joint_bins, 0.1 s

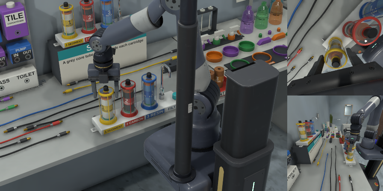R joints -38 18 104 0 58 -112, 341 217 946, 0 0 -100, -51 -86 0, 67. Torso joints 461. Base. Camera -965 821 1949, 70 -41 -58, -52 -86 -2

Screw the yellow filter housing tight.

128 128 128 128 128 125 63 128 128 128 128
